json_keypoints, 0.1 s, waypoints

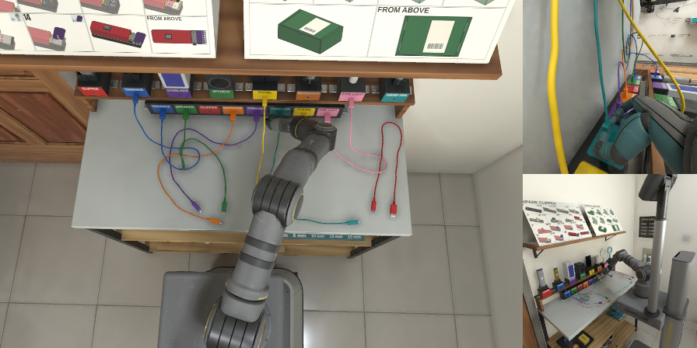R 636 -91 30, 71 1 -70, -3 100 -1, 8, tips 17 24 91, 15 52 92, 5 38 53. Base. Camera 117 -52 1145, 29 1 -96, 2 -100 0
{"arm": {"points": [550.5, -91.8, 114.5, 636.3, -104.9, 30.3, 635.5, -76.4, 30.0], "thumb": [17.2, 24.0, 90.6], "index": [14.9, 52.2, 92.0], "middle": [5.1, 37.8, 52.7]}, "base": [0.0, 0.0, 0.000]}

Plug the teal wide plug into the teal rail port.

{"arm": {"points": [540.5, -91.5, 114.5, 626.3, -108.4, 30.4, 625.5, -73.3, 29.9], "thumb": [16.2, 18.0, 91.6], "index": [13.9, 58.2, 92.0], "middle": [5.2, 37.8, 52.8]}, "base": [-0.2, 0.1, 0.000]}
